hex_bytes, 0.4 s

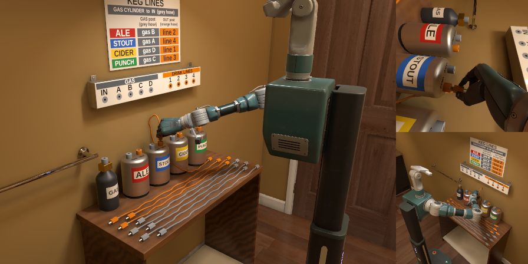R -174 498 1415, -53 57 63, -82 -16 -55, 5, tips 13 32 125, 16 58 125, 7 45 62, -10 44 56, -22 42 51. Base. Camera 727, 0 32 95, 100 -1 0

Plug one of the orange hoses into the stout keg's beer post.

8637CC845800800800FFF800800800800800800800800800800800800800800800800800800
